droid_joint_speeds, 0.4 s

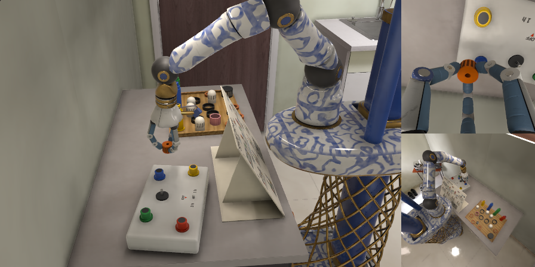R joints -44 43 -43 95 28 52 -70, 555 100 958, 6 -10 -99, 46 88 -6, 27, tips 0 -22 146, 19 11 146, -18 10 146. Torso joints 576. Base. Camera 494 1039 1552, -4 -86 -51, -100 6 -3

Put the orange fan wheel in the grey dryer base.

[-0.17, 0.34, 0.09, -0.49, 0.07, 0.17, 0.40, 0.92, 0.000, 0.000, 0.000, 0.000, 0.000, 0.000, 0.000, 0.000, 0.000, 0.001, 0.000, 0.000, 0.000]
